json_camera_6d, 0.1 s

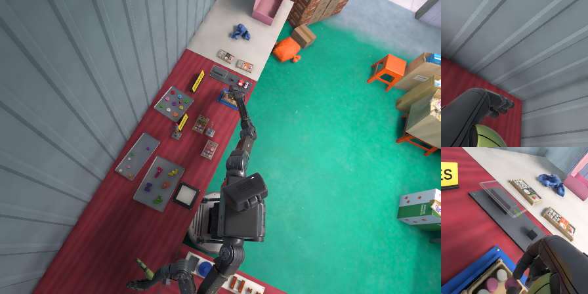R 64 -389 1990, -25 27 93, 8 -95 30, 3, tips 18 33 106, 18 59 108, 7 44 68, -10 41 60, -22 40 55. L -382 553 1178, -92 -36 17, 35 -93 -7, 96, tips 15 12 123, 21 -106 124, 4 -106 125, -13 -107 122, -28 -104 102. Base. Camera 1761, 14 -33 -93
{"right": {"position": [0.064, -0.389, 1.990], "rotation": [-0.966, -0.151, -0.211, 0.083, -0.950, 0.302], "gripper": 0.003, "thumb": [0.018, 0.033, 0.106], "index": [0.018, 0.059, 0.108], "middle": [0.007, 0.044, 0.068], "ring": [-0.010, 0.041, 0.060], "little": [-0.022, 0.040, 0.055]}, "left": {"position": [-0.382, 0.553, 1.178], "rotation": [-0.188, 0.003, -0.982, 0.349, -0.935, -0.069], "gripper": 0.096, "thumb": [0.015, 0.012, 0.123], "index": [0.021, -0.106, 0.124], "middle": [0.004, -0.106, 0.125], "ring": [-0.013, -0.107, 0.122], "little": [-0.028, -0.104, 0.102]}, "base": [0.000, 0.000, 0.000]}

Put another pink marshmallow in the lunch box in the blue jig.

{"right": {"position": [0.074, -0.394, 2.003], "rotation": [-0.969, -0.145, -0.201, 0.081, -0.952, 0.295], "gripper": 0.001, "thumb": [0.018, 0.034, 0.105], "index": [0.019, 0.056, 0.107], "middle": [0.007, 0.044, 0.068], "ring": [-0.010, 0.041, 0.061], "little": [-0.021, 0.040, 0.055]}, "left": {"position": [-0.383, 0.553, 1.178], "rotation": [-0.188, 0.004, -0.982, 0.348, -0.935, -0.071], "gripper": 0.096, "thumb": [0.015, 0.012, 0.123], "index": [0.021, -0.106, 0.124], "middle": [0.004, -0.106, 0.125], "ring": [-0.013, -0.107, 0.122], "little": [-0.028, -0.104, 0.102]}, "base": [0.000, 0.000, 0.000]}
